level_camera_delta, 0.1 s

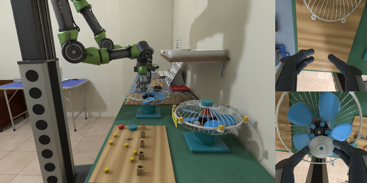R 20 235 964, 0 100 -1, 16 -1 -99, 59, tips 0 -38 145, 12 38 147, -12 37 147. L 80 264 1303, 0 100 0, -7 -1 -100, 36, tips 0 27 146, 12 -26 146, -12 -26 147. Base. Camera 407, -1 25 97, 100 3 0

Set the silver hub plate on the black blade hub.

R502504503501499500485t500506499i500495500m500495499 L500500500500500500499t500500500i500501500m500500500 B500500500
